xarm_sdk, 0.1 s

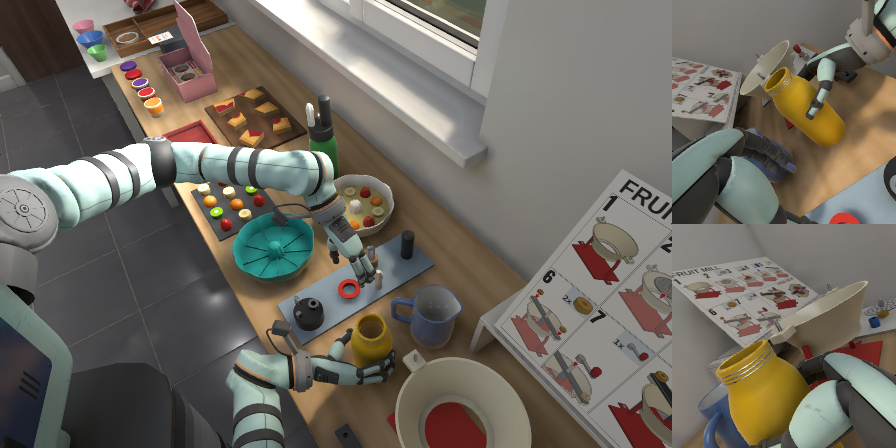R 486 126 896, 79 57 -25, 58 -81 0, 61, tips 13 4 105, 18 77 105, 3 78 105. L 480 267 921, 1 -3 -100, -52 85 -3, 61, tips 13 -3 105, 18 -76 105, 4 -76 105. Base. Camera 407 -190 1594, 8 65 -76, 98 -21 -7
right.set_servo_cartesian([485.7, 126.4, 895.9, -179.7, -75.8, 35.4])
right.set_gripper_position(645)
right.move_thumb(13.0, 3.8, 104.6)
right.move_index(18.4, 76.7, 105.2)
right.move_middle(3.4, 78.3, 104.8)
left.set_servo_cartesian([479.8, 266.6, 920.9, -178.1, -0.2, -148.5])
left.set_gripper_position(641)
left.move_thumb(12.6, -2.8, 104.8)
left.move_index(17.8, -76.0, 105.4)
left.move_middle(3.5, -76.2, 105.5)
base.move(0.0, 0.0, 0.0)

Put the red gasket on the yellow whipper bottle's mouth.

right.set_servo_cartesian([485.6, 126.3, 895.9, -179.8, -75.8, 35.5])
right.set_gripper_position(491)
right.move_thumb(15.8, 46.6, 94.4)
right.move_index(17.5, 48.1, 101.4)
right.move_middle(3.4, 61.5, 102.9)
left.set_servo_cartesian([479.1, 283.8, 892.1, -178.6, -0.3, -149.0])
left.set_gripper_position(653)
left.move_thumb(12.7, -1.5, 104.7)
left.move_index(17.8, -76.5, 105.3)
left.move_middle(3.6, -76.7, 105.5)
base.move(0.1, -0.1, 0.0)
